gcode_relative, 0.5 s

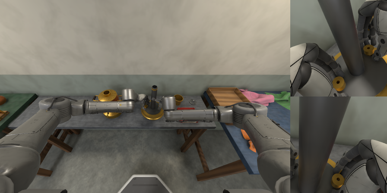R 635 -114 54, 11 25 -96, 90 -43 -1, 31, tips 15 27 134, 25 74 136, 7 75 135, -11 74 132. L 634 -6 53, -12 -22 -97, -90 44 1, 30, tips 15 -28 134, 25 -75 135, 7 -74 135, -12 -75 131. Base. Head 0 46. Camera 137 1 685, 69 0 -72, 0 -100 0

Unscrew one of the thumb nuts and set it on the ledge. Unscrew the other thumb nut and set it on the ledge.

T1 G91 G1 X1.1 Y0.2 Z0.2 A0.2 B0.1 C-20.1 S31.0
T1 M100 (middle) -0.2 -1.2 -0.1
T2 G91 G1 X3.0 Y0.3 Z0.0 A-0.2 B0.1 C-19.5 S30.1
